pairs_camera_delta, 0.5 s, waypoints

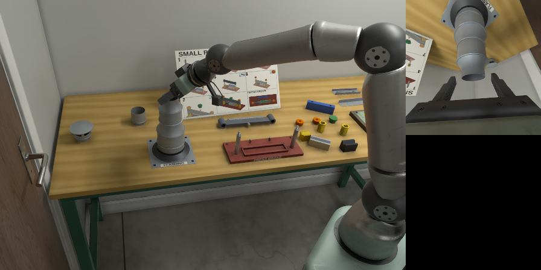R -95 -121 1037, -63 31 71, -53 50 -68, 77. Base. Camera 777, 5 -78 -62

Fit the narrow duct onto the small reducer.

position x=-38 y=-32 z=+34 rotation rx=-0.4 ry=-1.9 rz=-3.1 | base forward=+0 left=+0 turn_left=+0.0
